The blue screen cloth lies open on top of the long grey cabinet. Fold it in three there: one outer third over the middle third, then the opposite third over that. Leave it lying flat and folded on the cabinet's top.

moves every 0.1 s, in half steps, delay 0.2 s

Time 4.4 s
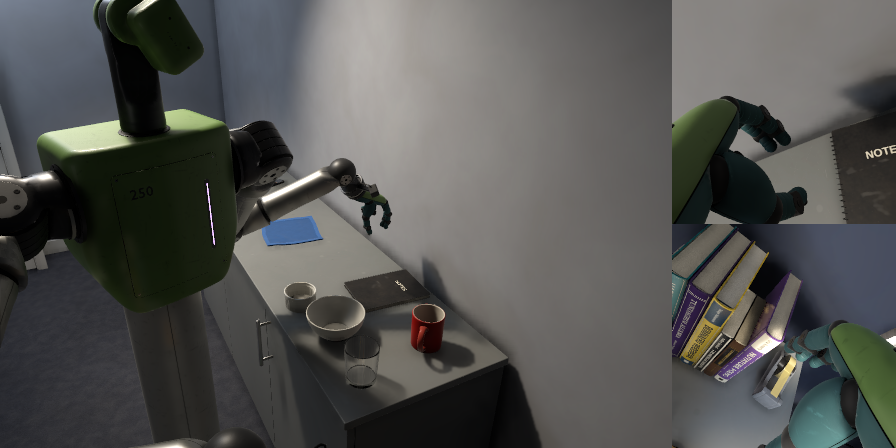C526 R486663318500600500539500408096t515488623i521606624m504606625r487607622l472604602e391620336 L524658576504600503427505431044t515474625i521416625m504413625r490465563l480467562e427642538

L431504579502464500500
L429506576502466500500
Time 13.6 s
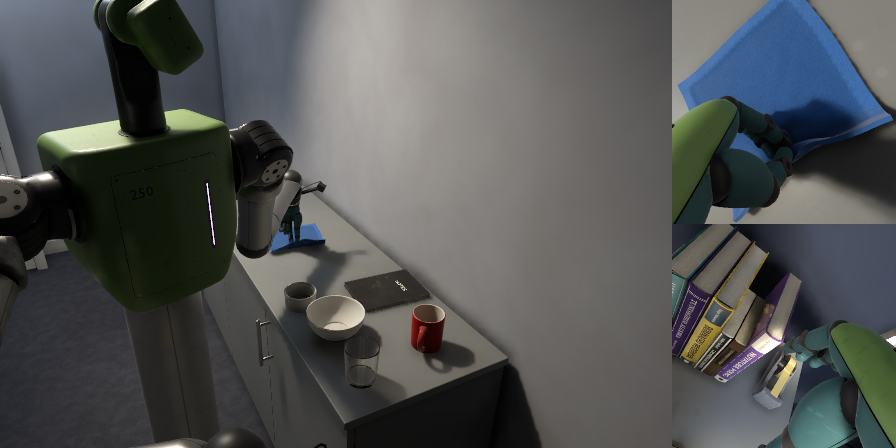C526 R486663318500600500539500408096t515488623i521606624m504606625r487607622l472604602e391620336 L465694622513588455524453415000t521439614i522428628m504422625r490466563l480465559e447648540

L486490551494500500500
L486498551e500450550
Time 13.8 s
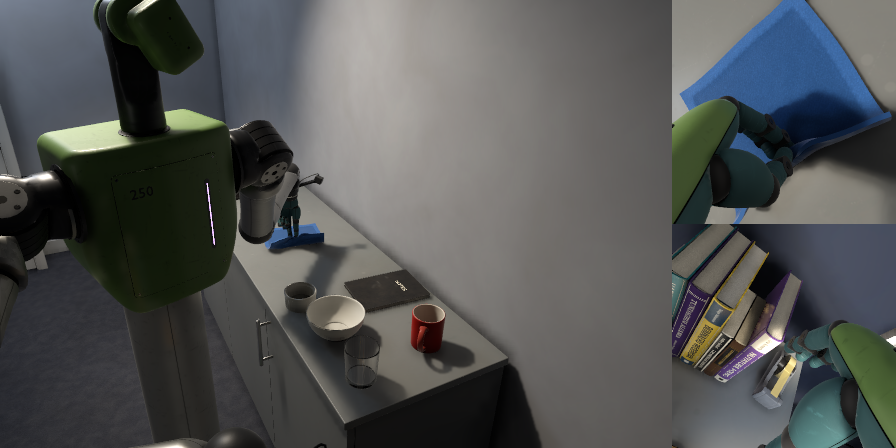C526 R486663318500600500539500408096t515488623i521606624m504606625r487607622l472604602e391620336 L464692627514585449523447418000t521439614i522428628m504422625r490466563l480465559e448642548

L486508547502500500500e494452544
L486514543504500500500e497458536
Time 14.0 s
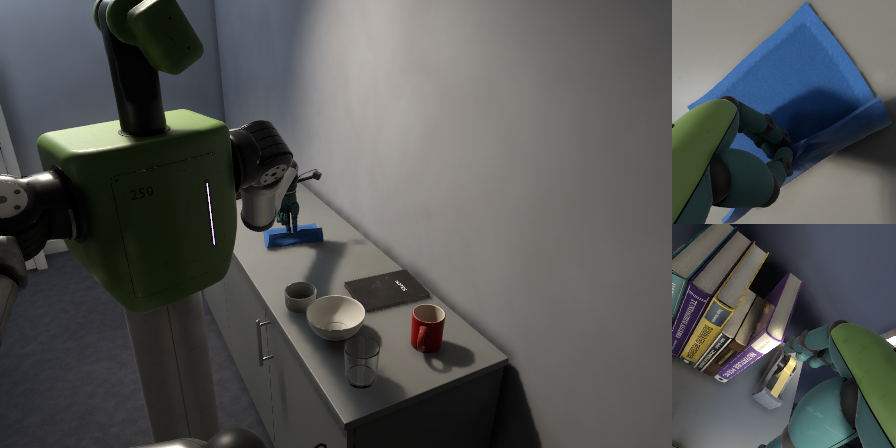C526 R486663318500600500539500408096t515488623i521606624m504606625r487607622l472604602e391620336 L463691633514585449522447418000t521439614i522428628m504422625r490466563l480465559e448636554

L489514533506500502500e504468526
L492512523506500502500
